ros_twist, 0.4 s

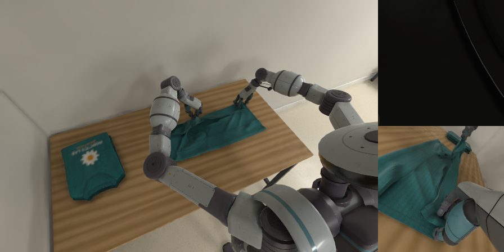R 829 -274 23, 0 -1 -100, 0 100 -1, 31, tips 21 33 153, 30 85 154, 6 85 154. L 763 153 159, -5 -7 -100, 48 87 -9, 0, tips 19 -51 153, 30 -59 154, 8 -62 155. Base. Camera 99 501 1080, 53 -26 -81, -40 -92 3

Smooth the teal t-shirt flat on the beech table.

right_twist: {linear: {x: 0.000, y: 0.000, z: 0.000}, angular: {x: 0.00, y: 0.00, z: 0.00}}
right_gripper: {position: 0.031}
right_thumb: {thumb_x: 0.000, thumb_y: 0.000, thumb_z: 0.000}
right_index: {index_x: 0.000, index_y: 0.000, index_z: 0.000}
right_middle: {middle_x: 0.000, middle_y: 0.000, middle_z: 0.000}
left_twist: {linear: {x: 0.128, y: -0.019, z: 0.049}, angular: {x: 0.08, y: -0.05, z: 0.27}}
left_gripper: {position: 0.000}
left_thumb: {thumb_x: 0.000, thumb_y: 0.000, thumb_z: 0.000}
left_index: {index_x: 0.000, index_y: 0.000, index_z: 0.000}
left_middle: {middle_x: 0.000, middle_y: 0.000, middle_z: 0.000}
cmd_vel: {linear: {x: 0.000, y: 0.000}, angular: {z: 0.000}}
